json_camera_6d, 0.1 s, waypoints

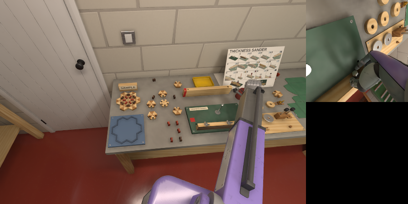R 547 113 899, -47 87 17, 79 32 53, 11, tips 15 25 122, 16 69 123, 7 34 84, -8 31 77, -18 31 69. Base. Camera 831, 0 -60 -80
{"arm": {"position": [0.547, 0.113, 0.899], "rotation": [-0.404, -0.386, 0.829, 0.786, 0.317, 0.531], "gripper": 0.011, "thumb": [0.015, 0.025, 0.122], "index": [0.016, 0.069, 0.123], "middle": [0.007, 0.034, 0.084], "ring": [-0.008, 0.031, 0.077], "little": [-0.018, 0.031, 0.069]}, "base": [0.000, 0.000, 0.000]}

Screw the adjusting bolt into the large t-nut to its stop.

{"arm": {"position": [0.547, 0.113, 0.900], "rotation": [-0.456, -0.411, 0.789, 0.702, 0.379, 0.603], "gripper": 0.004, "thumb": [0.015, 0.031, 0.122], "index": [0.015, 0.063, 0.123], "middle": [0.006, 0.037, 0.086], "ring": [-0.008, 0.031, 0.078], "little": [-0.018, 0.032, 0.071]}, "base": [0.000, 0.000, 0.000]}
